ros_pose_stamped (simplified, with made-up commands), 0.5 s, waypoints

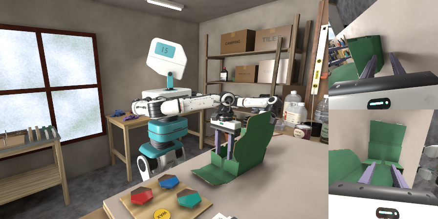R 557 -113 118, 1 0 -100, -99 11 -1, 54. L 588 161 105, -6 -64 -77, 8 76 -64, 45. Base. Camera 956 -791 502, -75 62 -22, 64 77 -3
right_pose: {position: {x: 0.5569, y: -0.1127, z: 0.1184}, orientation: {x: -0.667, y: 0.745, z: -0.002, w: 0.002}}
right_gripper: {position: 0.0538}
left_pose: {position: {x: 0.5878, y: 0.1607, z: 0.1050}, orientation: {x: -0.047, y: -0.939, z: 0.340, w: 0.017}}
left_gripper: {position: 0.0449}
base: {forward: 0.0000, left: 0.0000, turn_left: 0.000}

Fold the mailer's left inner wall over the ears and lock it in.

right_pose: {position: {x: 0.5584, y: -0.1129, z: 0.1124}, orientation: {x: -0.667, y: 0.745, z: 0.002, w: 0.000}}
left_pose: {position: {x: 0.5813, y: 0.1015, z: 0.1089}, orientation: {x: -0.048, y: -0.939, z: 0.341, w: 0.018}}
left_gripper: {position: 0.0450}
base: {forward: -0.0002, left: 0.0000, turn_left: 0.000}
